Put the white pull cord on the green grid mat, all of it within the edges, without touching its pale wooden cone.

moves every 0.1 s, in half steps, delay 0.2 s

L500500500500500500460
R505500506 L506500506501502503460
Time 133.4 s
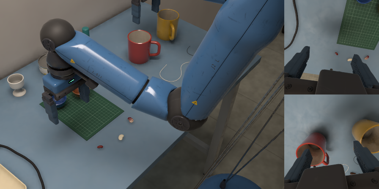C544 R508666532500600500565500576094e575618489 L458666414500600500565500576094e529633387

R511498512 L518500516504506508460
R521498526 L539500535503512509460
R533500542 L562500555503518505460
R542500553 L574500570501522503463
R543500556 L578500573502522501500
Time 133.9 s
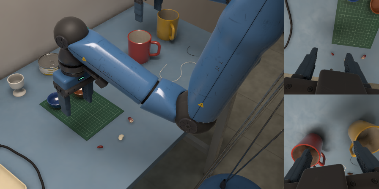C544 R512666537500600500565500576094e577619491 L466667422495600502571502570047e536634386

R539500550 L576502572503522499500
R532498544 L574502570501522498500
R525498533 L576502570501524498500
R519500521 L576500570501524498500
R509500511 L576500572501522498500
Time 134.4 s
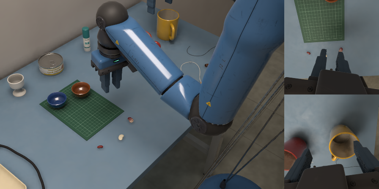C544 R521666550500600500565500576094e580619496 L485667440495600503583502555024e542635386

L576502572501522498500
L576502572501524498500
L576500572499524497500
L576500572499522497500
L576500572499522497500
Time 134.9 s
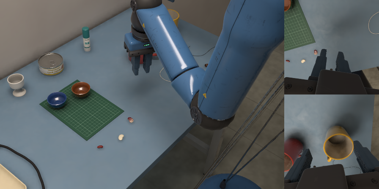C544 R523666552500600500565500576094e581618497 L508667461497600503594502534024e544635391

L576502572497524497500
L576504572495524496500
L574516572495522496500
L571530569499522497500
L561550559501524498500
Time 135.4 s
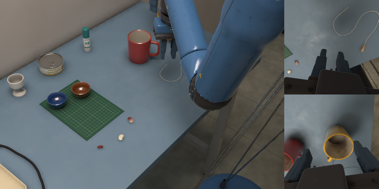C544 R523666552500600500565500576094e581618497 L527669479499600500599501514024e544632402

L549572545501524498500
L532580531503520499500
L517580518502518501500
L508564509502514501500
L501542503503510499500
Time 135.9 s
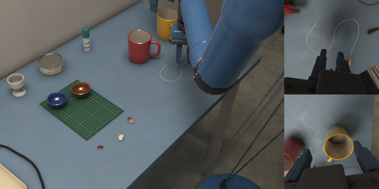C544 R523666552500600500565500576094e581618497 L541688492500600499600500492024e547629412

L498522499501506498500
L498508499500502500500
L500500500
hold
hold
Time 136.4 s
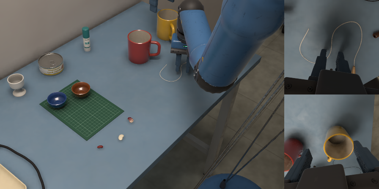C544 R523666552500600500565500576094e581618497 L541694492500600500599500487024e547629413

L500502500
L497506501
L497510501
L497510501
L497510501
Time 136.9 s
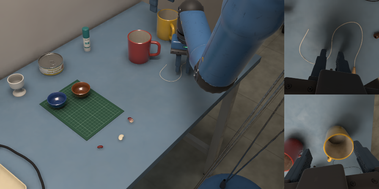C544 R523666552500600500565500576094e581618497 L540695492500600500599500487024e547629413

L497510501
L498510499
L500510500
L500510500
L500510500
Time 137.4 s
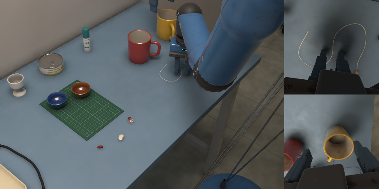C544 R523666552500600500565500576094e581618497 L540698492500600500599500487024e547629413

L500510500
L500500500
hold
hold
hold
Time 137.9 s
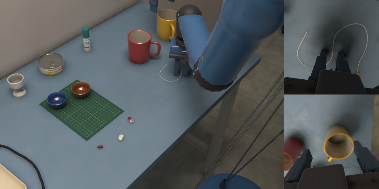C544 R523666552500600500565500576094e581618497 L540699492500600500599500487024e547629414

hold
hold
L500500500500500500476
hold
hold
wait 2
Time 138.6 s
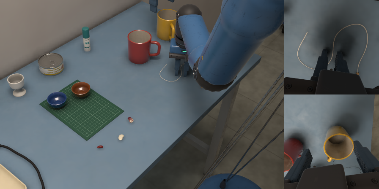C544 R523666552500600500565500576094e581618497 L540699492500600500599500487005e547628414

hold
hold
L500490500500498500500
L502476501500494500500
L499454497500490500500
L492430491500484500500
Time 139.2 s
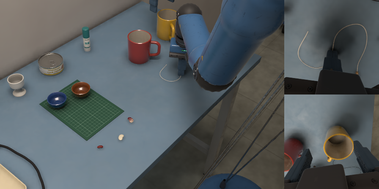C544 R523666552500600500565500576094e581618497 L540698493500600500599500488000e547629414

L483418486500482500500
L477418480500480500500
L472422476500480500500
L469424473500480500500
L463428471504480501500
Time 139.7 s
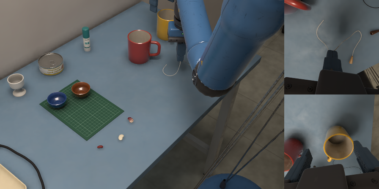C544 R523666552500600500565500576094e581618497 L536678489500600501600500504000e546630410

L458434468512480502500
L451444462518480504500
L443456455517482505500
L437468448513482504500
L435478448511480504500
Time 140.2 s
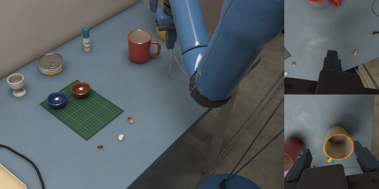C544 R523666552500600500565500576094e581618497 L523659479497599513597500524000e544633401

L432488449507480504500
L430494449501480503500
L431498447499480502500
L433500447499480504500
L433502447499480504500
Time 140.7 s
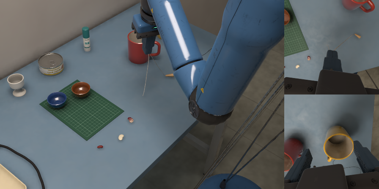C544 R523666552500600500565500576094e581618497 L506656466492598517592500540000e543634393

L431500447499480502500
L430498449499480502500
L432500449499480502500
L432500449497480501500
L430500449497482501500
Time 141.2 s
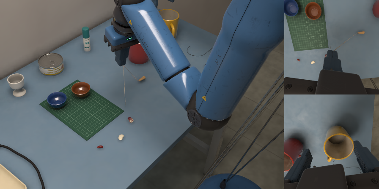C544 R523666552500600500565500576094e581618497 L487656452488598515582502557000e541635389

L430498449497482501500
L431500447498480499500
L433500447496480499500
L434498450496480499500
L441498456498484499500
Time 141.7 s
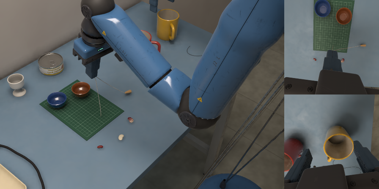C544 R523666552500600500565500576094e581618497 L468656437486598511571502571000e536634389

L453498464498486499500
L466498475498490499500
L480500483498494499500
L490500493
L497498497
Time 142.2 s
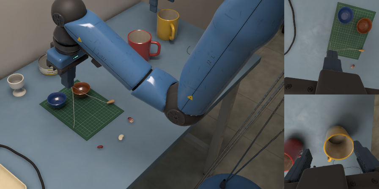C544 R523666552500600500565500576094e581618497 L455656427486599508561502580000e527632390

hold
hold
hold
hold
hold
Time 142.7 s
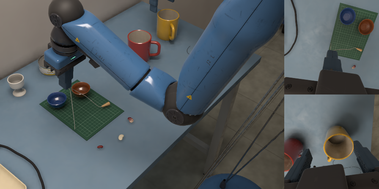C544 R523666552500600500565500576094e581618497 L454656427486599507560503580000e527632390

hold
hold
hold
hold
L500500500
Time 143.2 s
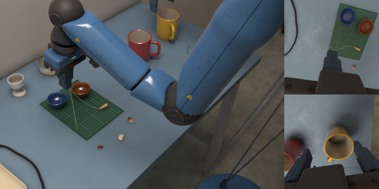C544 R523666552500600500565500576094e581618497 L454656427486599507560503580000e527632390

hold
hold
hold
hold
hold
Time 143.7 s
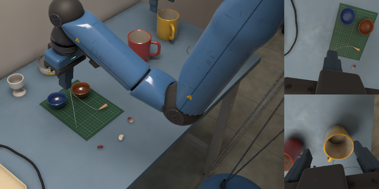C544 R523666552500600500565500576094e581618497 L454656427486599507560503580000e527632390

hold
hold
hold
hold
hold
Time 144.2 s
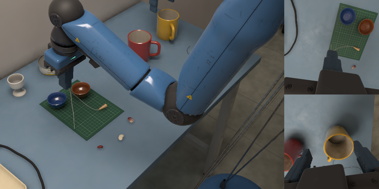C544 R523666552500600500565500576094e581618497 L454656427486599507560503580000e527632390

hold
hold
hold
hold
hold
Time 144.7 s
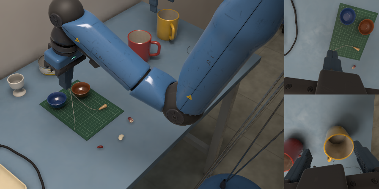C544 R523666552500600500565500576094e581618497 L454656427486599507560503580000e527632390

hold
hold
hold
hold
hold
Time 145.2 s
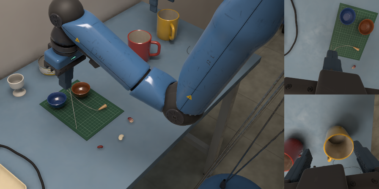C544 R523666552500600500565500576094e581618497 L454656427486599507560503580000e527632390

hold
hold
hold
hold
hold
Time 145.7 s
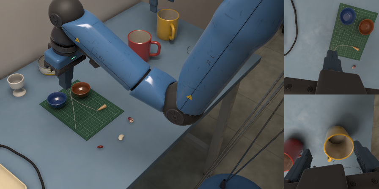C544 R523666552500600500565500576094e581618497 L454656427486599507560503580000e527632390

hold
hold
hold
hold
hold
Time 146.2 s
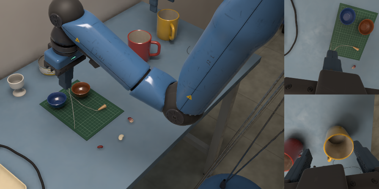C544 R523666552500600500565500576094e581618497 L454656427486599507560503580000e527632390

hold
hold
hold
hold
hold
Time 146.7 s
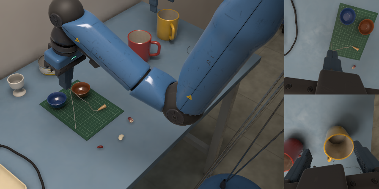C544 R523666552500600500565500576094e581618497 L454656427486599507560503580000e527632390

hold
hold
hold
hold
hold
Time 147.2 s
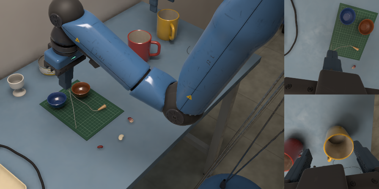C544 R523666552500600500565500576094e581618497 L454656427486599507560503580000e527632390

hold
hold
hold
hold
hold
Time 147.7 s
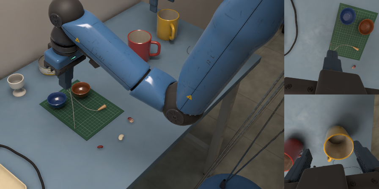C544 R523666552500600500565500576094e581618497 L454656427486599507560503580000e527632390

hold
hold
hold
hold
hold
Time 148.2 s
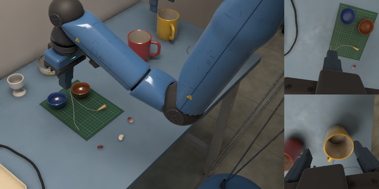C544 R523666552500600500565500576094e581618497 L454656427486599507560503580000e527632390

hold
hold
hold
hold
hold
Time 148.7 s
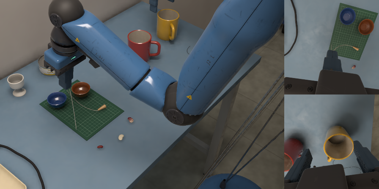C544 R523666552500600500565500576094e581618497 L454656427486599507560503580000e527632390

hold
hold
hold
hold
hold
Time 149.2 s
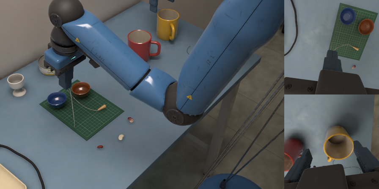C544 R523666552500600500565500576094e581618497 L454656427486599507560503580000e527632390

hold
hold
hold
hold
hold
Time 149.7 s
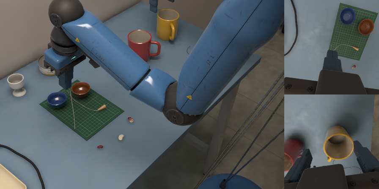C544 R523666552500600500565500576094e581618497 L454656427486599507560503580000e527632390

hold
hold
hold
hold
hold
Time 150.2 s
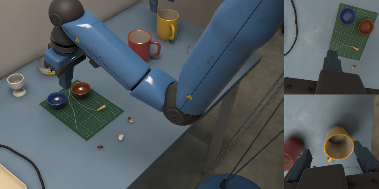C544 R523666552500600500565500576094e581618497 L454656427486599507560503580000e527632390

hold
hold
hold
hold
hold
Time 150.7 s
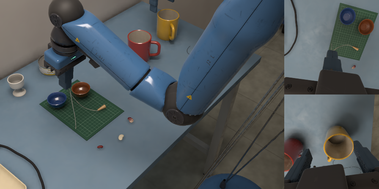C544 R523666552500600500565500576094e581618497 L454656427486599507560503580000e527632390

hold
hold
hold
hold
hold
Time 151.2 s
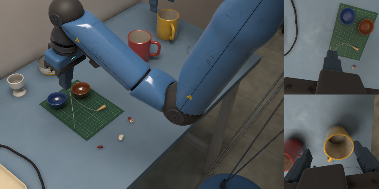C544 R523666552500600500565500576094e581618497 L454656427486599507560503580000e527632390

hold
hold
hold
hold
hold
